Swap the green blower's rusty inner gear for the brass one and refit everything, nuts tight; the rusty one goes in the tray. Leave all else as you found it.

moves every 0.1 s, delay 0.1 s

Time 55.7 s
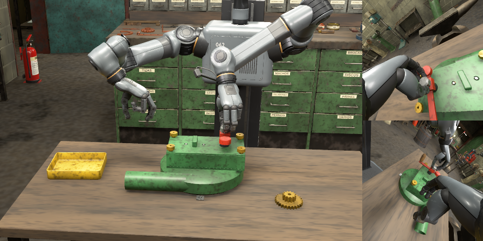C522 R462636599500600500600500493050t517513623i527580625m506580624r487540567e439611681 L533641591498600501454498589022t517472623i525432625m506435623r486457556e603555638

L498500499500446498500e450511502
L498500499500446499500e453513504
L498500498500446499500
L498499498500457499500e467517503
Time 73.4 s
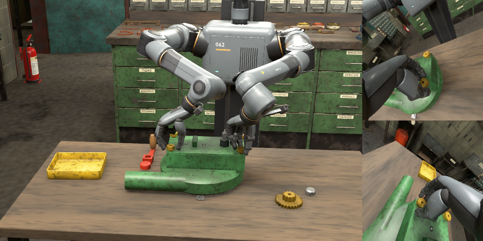C522 R490654580501600500402501521024t517526624i525566625m506566625r487540567e470589653 L546653577500600501542501409024t517473624i525433625m506433625r487460566e597593626

Rt501514497i500494498m500496498r500500498 Lt500493498i500504499m500503499
Rt503529488i499487494m500490494r500500497 Lt502476491i499510496m500508495r500500498
Rt505539481i498481492m500484491 Lt505460480i499518492m500516491r500500497
Rt504530487i499484494m500488494r500500497 Lt506456476i498522491m500520490
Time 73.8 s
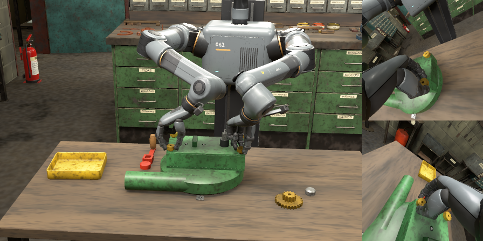C522 R490654580501600501402501521017t517531623i525565624m506564623r487540564e470589652 L546653576500600501542501409017t517469623i525435625m506435624r487460565e597593626

Rt504531487i499482494m500486494r500500497 Lt507457476i498524490m500522489r500500497
Rt504531486r500500497 Lt507457476r500500497
Rt505532486i498481494m500485494r500500497 Li498524490
Rt505533485r500500497 Lr500500497
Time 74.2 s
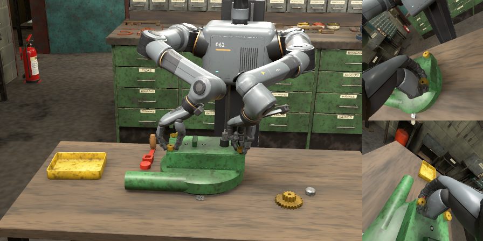C522 R490654580501600500402501521017t516531623i525565624m506564623r487540561e470589652 L546653576500600501543501409016t516468623i525436625m506435624r487460561e597594626

Rt505534484i498480493m500484493
R500499500500497500500t506535483r500501498 L499499501500497500500
R500499501500493500500t506536482i498479492m500483492r500501498 L499499501500493500500t508457476r500499498
R500499501500490500500t506537482 L499499501500490500500
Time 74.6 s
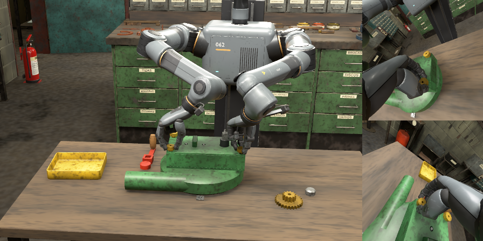C522 R490654580501600500401501516016t516532623i525565625m506564624r487541558e470589653 L546653576500600501547501412016t515468623i525436624m506435624r487460559e599593626

R499499501500484500500t506539480i498477491m500482492r500501499 L499499501499485500500
R499499501500471500500t507540479m500481491 L499499501499471500500t509457476r500499499
R499499501500459500500t507540478i498477490r500501499e471488520 L499499501500458500500e554487504
R499499501500454499500t508542477i498476490m500480490r500501499 L499499501500453501500
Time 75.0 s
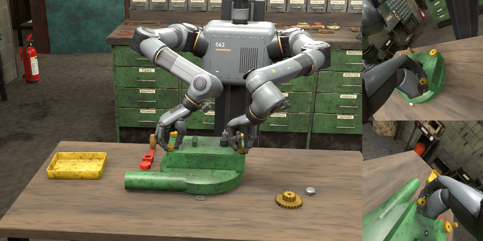C522 R490654580500600501403500475016t516532623i525565625m506564624r487542557e461586658 L546653577501600500578500438016t516468623i525436625m506435624r487458557e616590627

R499499501500452499500 L499499501500452501500e549477513
R499500500500452500500 L499499500500452500500
R499500500500453500500e473494529 L499499500500454500500
R499499500500459499500 L499499500499459501500e513463515
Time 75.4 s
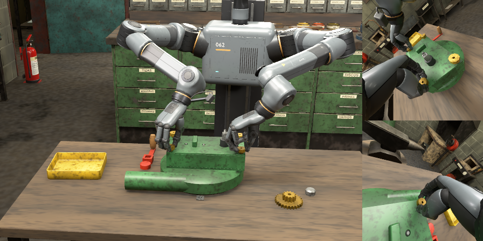C522 R490654580500600501443501418016t516532623i525565624m506564624r486543556e448583670 L546653577501600500600499504016t516468623i525436625m506435624r487458557e632579633

R499500500500464499500 L499499500499463501500
R499500500500469500500 L499499500500469501500
R499499500500477500500 L499499499500477501500e479464510
R499499499500483499500 L499499499500483501500
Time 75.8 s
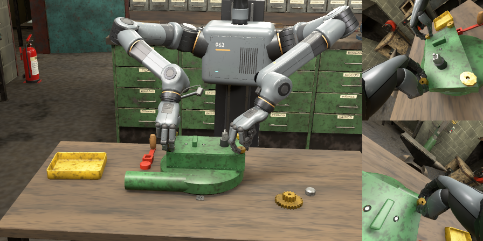C522 R490654581500600501486501401016t516532623i525565625m506564624r486543556e442582677 L546653577500600500588500548016t516468623i525436624m506435624r487458557e628562638

R500499499500486499500 L499499499500485500500
R500499499500487500500 L499499498500486500500e465470511
R500499499500487500500 L500500500501486500500
R500499499500486500500 L500500500501486500500
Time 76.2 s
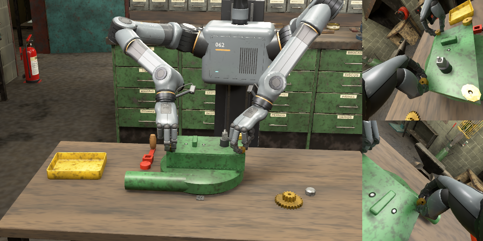C522 R490654580500600501507501400016t516531623i525565624m506563623r486543556e441582679 L546653577501600500576500566016t516468623i525436624m506435624r487458557e618551641

R500499499500489500500 L500499499500488500500
R500499499500495500500
hold
hold
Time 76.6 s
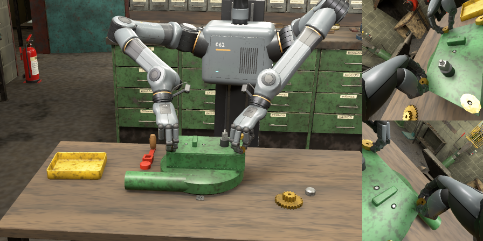C522 R490654580500600501517501401016t516531623i525565624m506563623r486543556e440582680 L545653577501600500568500573016t516468623i525436624m506435624r487458557e622555640

R500499498498500500500t504526490i499486495m500489495 L499499498498500502500t505474490i499514496m500513495e511510497
R500499496496500499500t500503500i500499500m500499500 L497499497497500503500t500497500i500501500m500501500e518517495
R497499491496500499500t500499500i500501500m500501500 L493498497497500503500t500501500i500499500m500499500
R493499487496500499500t500500499i500502500m500502500 L487498497497500503500i500498500m500498500
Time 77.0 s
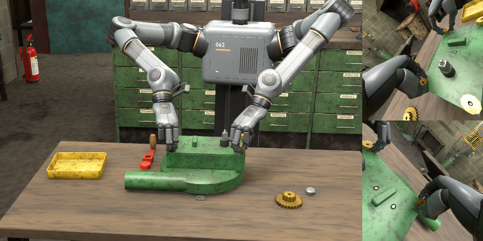C522 R490653579501600496518496402022t516525624i525564624m506563623r486543556e440583680 L545652577498600496568504573021t515473624i525436625m506435624r487458557e627560639

R492501484t500503498i500504500m500503500 L484500495498500502500t501498499i500496500m500497500
R495501483t500506498i500504500m500504500 L484501492t502496499i500496500m500497500
R500501484499501500500t502503498i501506500m500507500r500499503e507500489 L486501489t502498498i501493500m500493500r500501503
R505501485t504504499i500504500m500505501r500498506e507499490 L491501485t501495498i500496500m500495500r500501505
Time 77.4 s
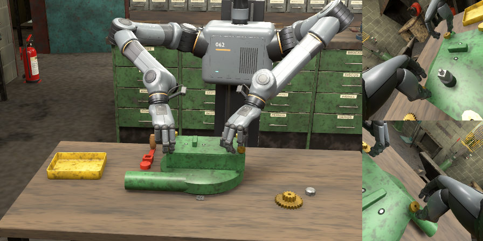C522 R487653574501600494517494402032t513520623i526569624m506568624r486542557e441583678 L538652575496600495568507573034t518482625i526431625m506431624r487458558e624562637

R512501488500500500500i500502500r500497507 L499501483t499494498m500498500r500501505e497507496
R517500492t505505500r500499506 L506501484t497494498r500500506e504510496
R520499500t506505500r500500505 L514501488r500501505e508506499
R520500507t508503501 L518501494t495500500e510501502
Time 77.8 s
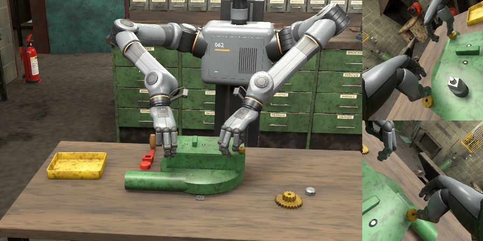C522 R490653570501600494518493402027t513528622i526571624m506571624r487540565e444583675 L538652569496600495568507573027t520472622i526429625m506429624r487460565e624564635

R514501513t508497502 L518501501t495503501e512500504
R505502515t506493502 L514501507t496507502e513500504
R497502514t503492502 L508502512t497509502e511501503
R492501512t500492501 L503502513t500511502e510501503
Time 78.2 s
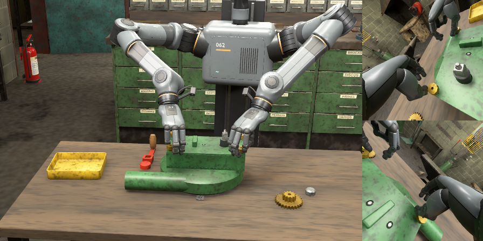C522 R495653575501600494518493402028t523527623i526571624m506571624r487540566e442583676 L545652570496600494567507574027t513472622i526429625m506429624r487460566e629564637

R488501509t497492501 L498502514t501510502e507502502
R486501506t495494501 L493500513t504507502e503502500
R485501501t493497500 L490500509t504503501e499501499
R486501495t493500500 L488501505t504499501e495500498
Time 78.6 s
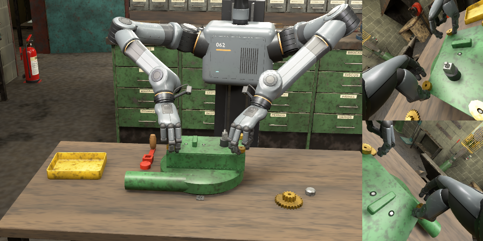C522 R490653578501600494518494402038t520517625i526571624m506571624r487540566e440583680 L543652575496600494568507573039t515484624i526429625m506429624r487460566e631564637

R491500490t494503499 L488502501t503497500e492500497
R497500488t497505499 L490501496t502495500e492500497
R503500487 L493500492t501493499e490500497
R507500487t501505499 L495500488t499492499e490500497
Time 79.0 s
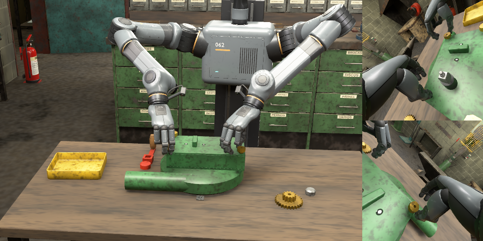C522 R487653573501600494517494402037t513518624i526571624m506571624r487540566e441583678 L538652574496600495568507573039t519484625i526429625m506429624r487460566e626565636

R511499489t502506500 L499500485t498491498e492499498
R515499492t504507500 L505500484t496491498e495499499
R518500499t506507500 L514500487t495494499e502498502
R519500507t508505500 L518501493t495498500e507498503
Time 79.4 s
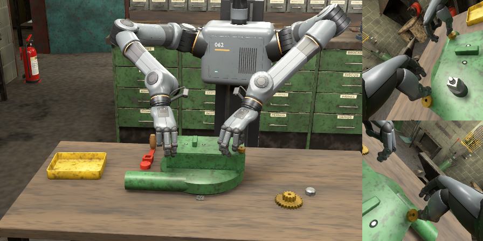C522 R490653570501600494517494402028t511527623i526571624m506571624r487540566e444583675 L538652569496600495568507573027t520472622i526429625m506429624r487460566e624564635

R515500513t509499501 L518501500t495502501e512499504
R506502516t507494502 L515501507t496507501e514500504
R497502515t504492501 L510501511500500500500t497510501e513501504
R492501513t501492501 L504501513t500513502e511501503
